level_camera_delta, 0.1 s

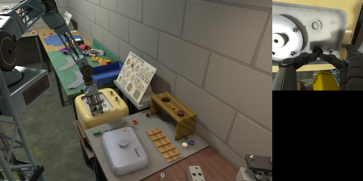R -307 844 1172, 6 99 -9, 48 -11 -87, 6, tips 0 -14 157, 30 98 175, 0 15 161, -30 94 176. Camera 878, 0 52 85, 100 0 0

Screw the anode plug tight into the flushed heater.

R497511496499527500494t500522484i500498501m500462471r500500500
